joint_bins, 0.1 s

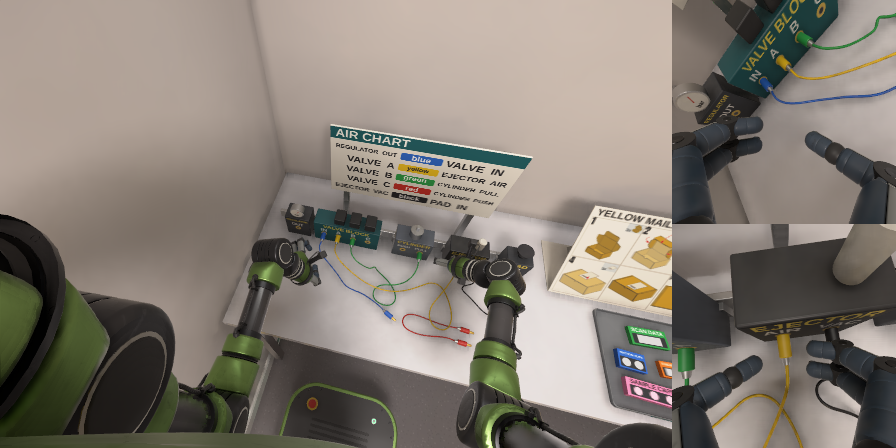R joints 12 7 73 48 -67 55, 603 -249 56, 50 -4 -87, -5 -100 2, 42, tips 0 -30 129, 12 30 131, -12 29 130. L joints 4 -10 101 25 -85 23, 500 191 101, 66 -3 -75, -61 -61 -51, 40, tips 0 29 130, 12 -28 130, -12 -28 131. Torso joints 822. Base. Camera 101 16 964, 52 13 -84, 24 -97 0

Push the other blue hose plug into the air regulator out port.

130 120 137 127 127 108 81 128 128 128 128 128 128 128 128 128 116 127 128 121 130 119 81 128 128 128 128 128 128 128 128 128 128 128 128 128
